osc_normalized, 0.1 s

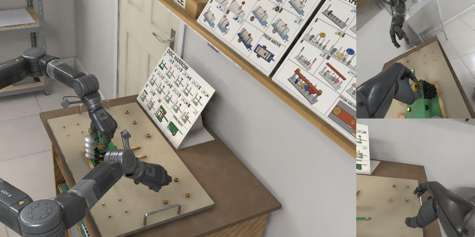R 563 -304 162, 14 40 -91, 94 -34 0, 69, tips 15 5 124, 24 89 125, 6 89 125, -10 41 66, -21 39 60. L 483 -54 153, 0 1 -100, -31 95 1, 11, tips 17 -28 124, 15 -64 125, 7 -44 64, -10 -41 57, -21 -41 52. Base. Camera 64 -1255 1157, 43 70 -56, 88 -46 9

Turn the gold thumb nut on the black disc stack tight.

[0.000, 0.000, 0.000, 0.000, 0.000, 0.000, -0.45, 0.000, 0.000, 0.000, 0.000, 0.000, 0.000, 0.000, 0.000, 0.000, 0.000, 0.000, 0.000, 0.000, 0.000, 0.000, 0.000, 0.000, 0.000, -0.002, -0.002, -0.264, 1.00, 0.000, 0.000, 0.000, 0.000, 0.000, 0.000, 0.000, 0.000, 0.000, 0.000, 0.000, 0.000, 0.000, 0.000, 0.000, 0.000, 0.000, 0.000]
